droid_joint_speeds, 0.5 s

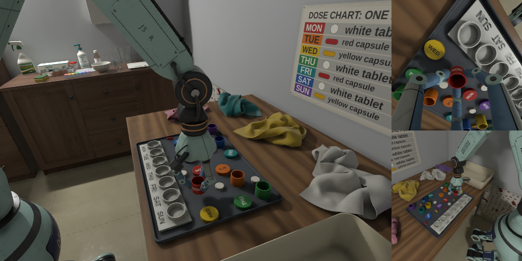R joints 20 21 116 7 34 -115, 385 -148 838, 0 0 -100, 0 100 0, 32, tips 0 -23 146, 21 12 146, -22 13 146. Torso joints 209. Camera 157 -511 1220, 47 74 -48, 83 -56 -6

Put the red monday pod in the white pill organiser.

[-0.49, -0.19, 0.14, -0.15, 0.03, 0.61, 0.88, 0.000, 0.000, 0.000, 0.000, 0.000, 0.000, 0.000, 0.000, 0.000, 0.000]
